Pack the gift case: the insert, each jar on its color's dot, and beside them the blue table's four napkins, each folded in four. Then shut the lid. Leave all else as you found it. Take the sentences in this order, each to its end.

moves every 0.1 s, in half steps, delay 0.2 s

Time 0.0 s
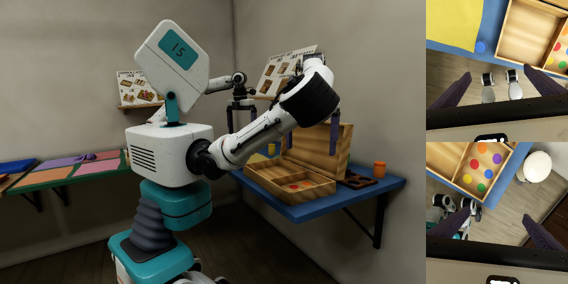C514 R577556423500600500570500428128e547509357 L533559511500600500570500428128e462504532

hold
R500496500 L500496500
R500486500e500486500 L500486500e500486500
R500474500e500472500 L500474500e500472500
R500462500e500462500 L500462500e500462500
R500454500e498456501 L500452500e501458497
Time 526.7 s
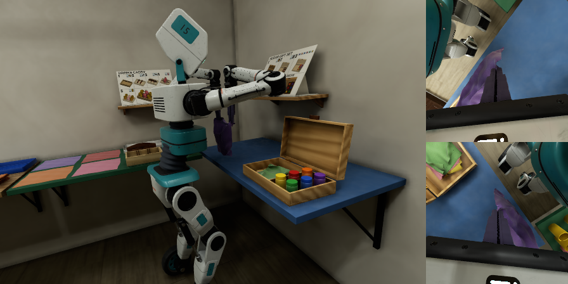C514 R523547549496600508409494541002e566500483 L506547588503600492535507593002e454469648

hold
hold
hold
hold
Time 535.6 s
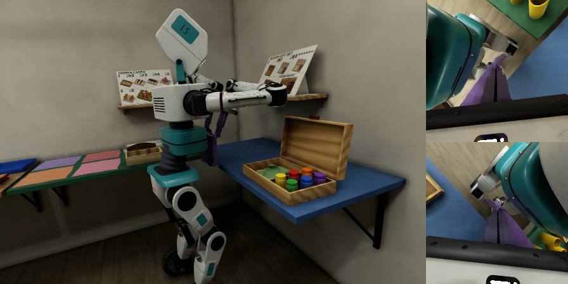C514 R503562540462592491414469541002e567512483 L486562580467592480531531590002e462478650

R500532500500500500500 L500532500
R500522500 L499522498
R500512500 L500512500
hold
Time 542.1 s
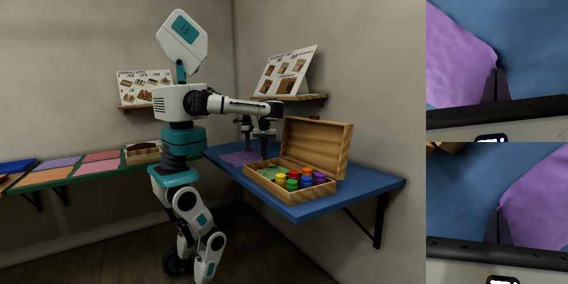C514 R571607568497600504408496538002e566528491 L554607609501600496538503593002e489508637

hold
hold
R500502500 L500504500
R500506500498500501518 L500506500500500500518
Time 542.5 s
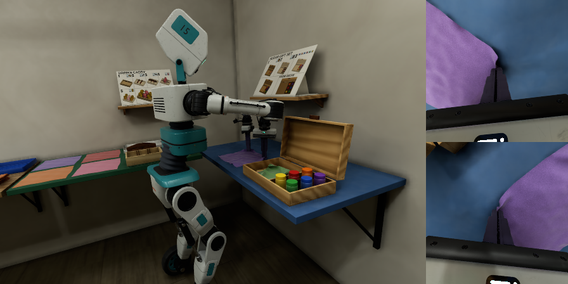C514 R571607568498600504407497538002e566528491 L554607609502600496538503593002e489508637

hold
R500502500500500500500
hold
hold
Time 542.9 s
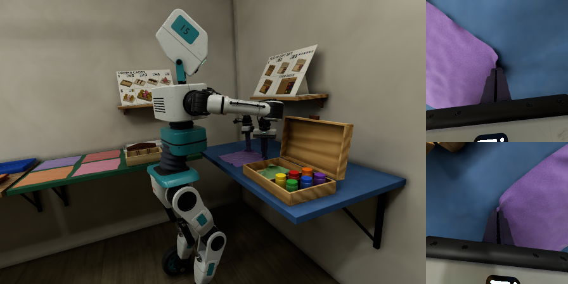C514 R571608568498600503407497538012e566529492 L554608609502600496538503593002e489508637

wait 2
R502500499 L501500502
R505500497 L503500505
R510500497 L503500510
R511498496 L505498513
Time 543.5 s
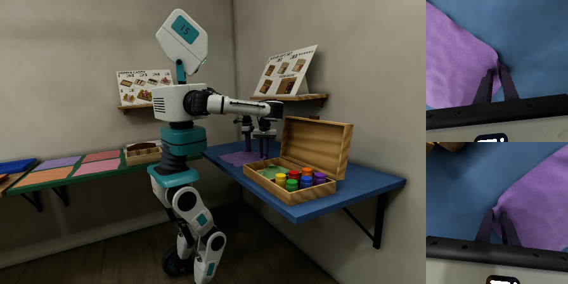C514 R571608568498600504407497538020e566529492 L554608610502600496538503593020e489508637

R515498494 L506498515
R517498493 L506500515
R517500493 L507502517
R519500494 L506500519
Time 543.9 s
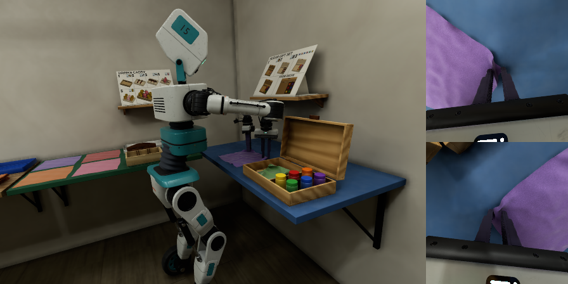C514 R574608567498600504407497538020e566528491 L555607612502600496538503593020e489509637

R519498494 L506498519
R517494493 L508494518
R512486493 L507486512
R507478496 L504478507
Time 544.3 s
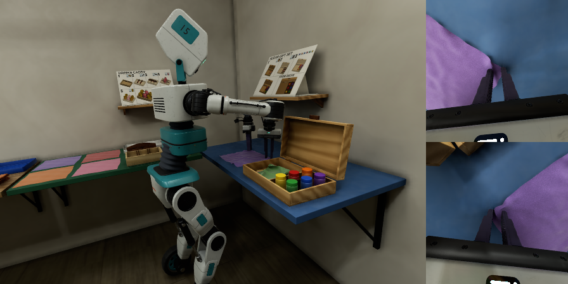C514 R578607565498600504407497538020e566528490 L557607616502600496538503593020e489510637

R503466498 L502466503
R500462500 L498462501
R496472497500498500500 L496470497500504500500
R491484496500494500504 L491484496503508501504
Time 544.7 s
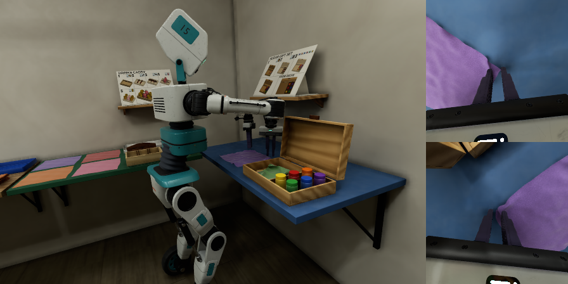C514 R580603564498600504407497538020e566526489 L558603618502600496538503593020e488508638

R487488493499488498500 L486490496503510501500
R483486491497484499508 L484486495502514499508
R478484489497482499500 L477482492502518499500
R475480489499480498503 L474480490503522501511
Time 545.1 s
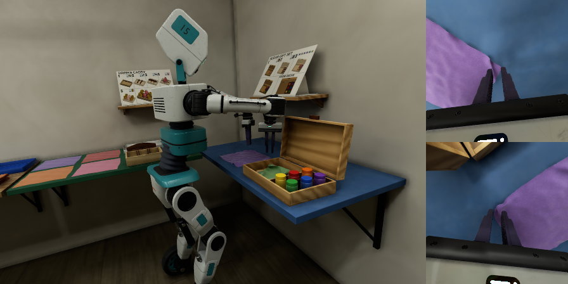C514 R578598564499600504406497533024e567524487 L556598617501600497542502591020e487504639

R474482487499478498500 L472482491503522501500
R473488488499476498500 L472488491503522501500
R471494489499478498500 L474494490500522500500
R474498490500478500504 L473498488498522501504
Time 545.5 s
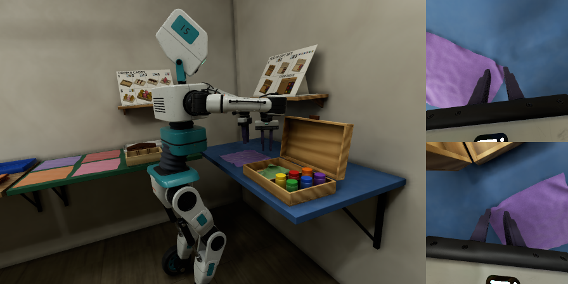C514 R573594561500600502402499519031e567522485 L550594615502600499556500583031e484500642

R474500490501476502500 L473500488498524501500
R471502489501476502500 L473502488499524498500e487488510
R471502489501478502500 L473502488499522498500
R471502489501478502505e499494487 L473502488498522501505
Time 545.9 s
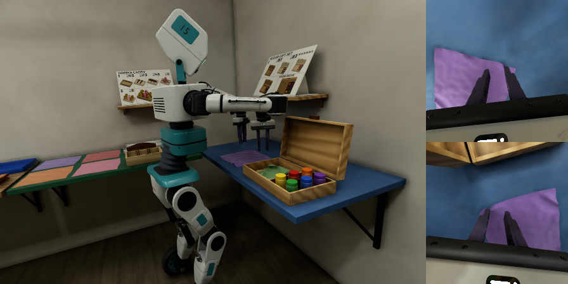C514 R567593559500600503400500501035e567521482 L544593613502600498569500572035e480498645

R474502490500478500500 L473502488498522501500
R474502490500478500500 L473500488497522499500
R471502489501478502500 L473500488499524498500
R471502489501478502503 L474502487500524500503
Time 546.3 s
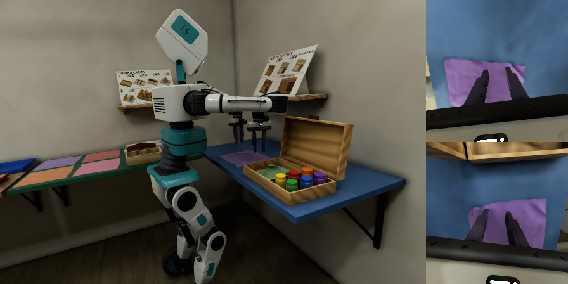C514 R561594556499600503401500484040e566521479 L538594610502600497581500559040e477497647

R476502490500480500500 L477502488498518501500
R480502493500484500500 L481502490498514501500
R485502494501488502500 L485502494500512500500
R491500496501492502500 L489502497500510500500
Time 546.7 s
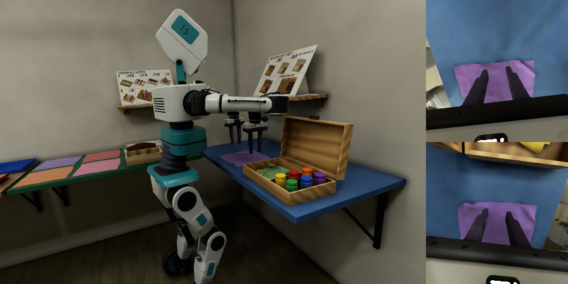C514 R555594554498600504405500468043e566521477 L533594607502600496589500545043e475496649

R495500498500496500500 L495500498
L497500499
hold
hold
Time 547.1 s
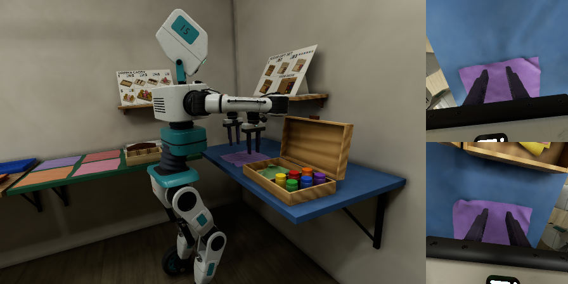C514 R553594553498600504408500461043e566521476 L530594607502600496592500538043e474496650

R503508501 L502508499
R503518501 L503518498
R504530503 L507530496
R505536502 L509536495
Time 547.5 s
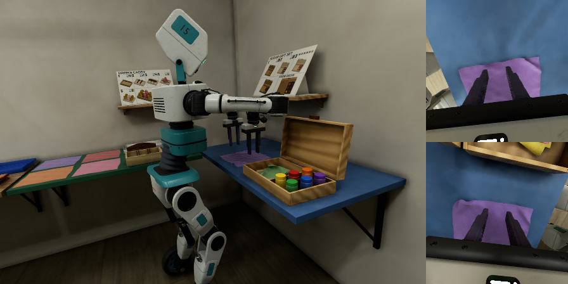C514 R553595553498600504408500462043e566522476 L531595606502600496592500539043e474496650

R505538502 L509540495
R506538503 L509538495
R505532502 L508530498
R503522501 L506522499
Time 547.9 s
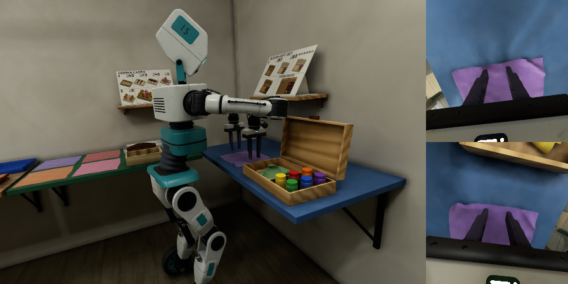C514 R554603554498600504408499461043e566525477 L532603605502600496592500539043e477501649

R501510502 L502512499
hold
hold
hold
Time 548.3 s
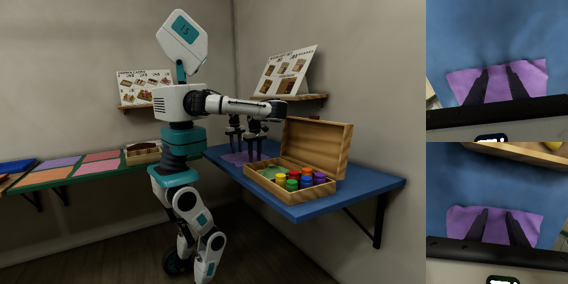C514 R555607554498600504408499461043e565527478 L533607605502600496592500539043e479504648

hold
R500504500 L500502500
R500506500 L500504500
R500508500 L500506500
R500508500 L502506499
R500508500
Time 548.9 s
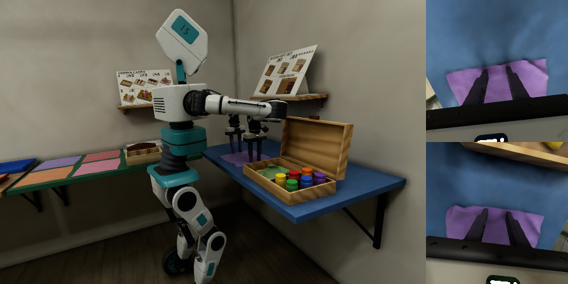C514 R555608554498600504408500462043e565528478 L533608605502600496592500539043e479504648

R500506500 L500504500
hold
hold
L500502500
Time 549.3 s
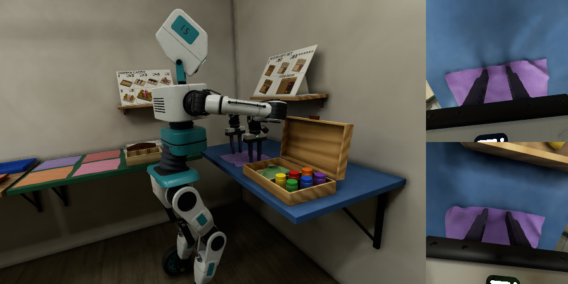C514 R555609554498600504408500462042e565528478 L533608605502600496592500539043e479505648

L500504500
hold
L500506500
hold
R500506500501500502496 L500506500500500500496
hold
L500506500500500500496
hold
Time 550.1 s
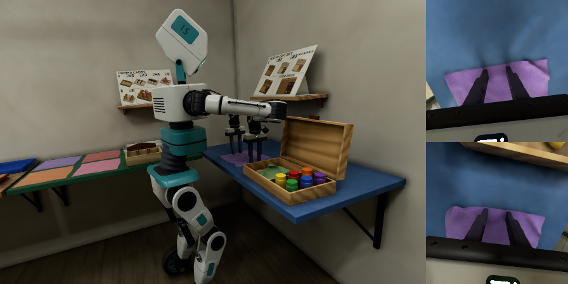C514 R555609554498600504408500462042e565528478 L533609605502600496592500539042e479505647

R497504499500500500496 L500504500500500500495
hold
R500504500500500500496 L500506500499500498496
hold
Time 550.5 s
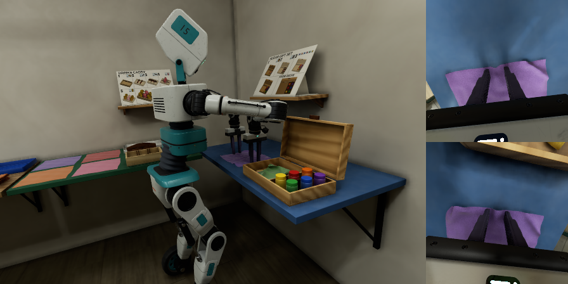C514 R555609554498600505408500462035e565528478 L533609605502600496592500539035e479505647

R500504500500500500496 L500506500500500500496
hold
R500504500501500502495 L500506500500500500496
hold
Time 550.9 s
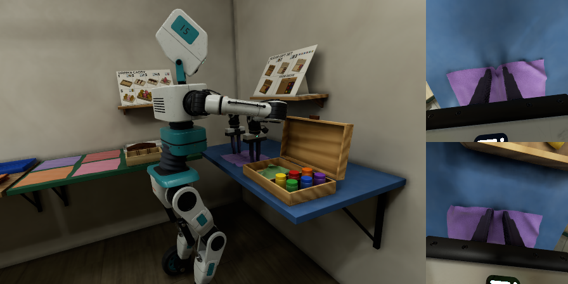C514 R554609554498600504408500462027e565528478 L533609605502600496592500539027e479505648

R500504500500500500497 L500506500498500501495
hold
R500506500498500501495 L500506500500500500496
hold
